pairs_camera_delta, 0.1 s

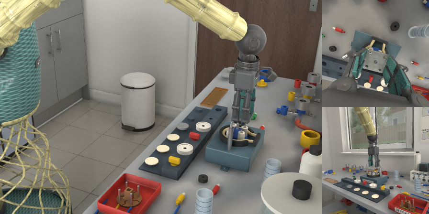R 252 17 1316, -1 90 44, -39 40 -83, 54. Camera 747, 1 -90 -45

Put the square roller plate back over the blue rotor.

position x=+1 y=+11 z=+7 rotation rx=+0.4 ry=+2.2 rz=+1.0 grip=-8
